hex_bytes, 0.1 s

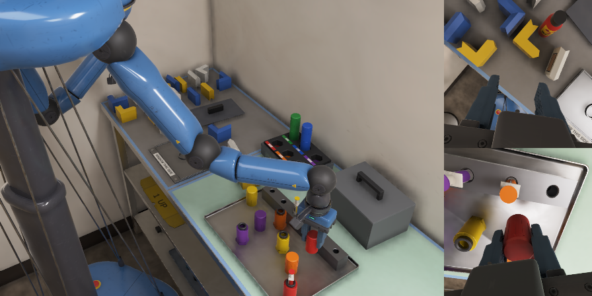R 230 1004 852, 0 100 0, 80 0 -60, 36. L -368 898 1532, 15 94 30, 89 0 -46, 50. Base. Camera 1104, -2 62 79, 100 3 0

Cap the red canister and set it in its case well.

71C7EC7397FB8045F2B90800800800800800800790800800800
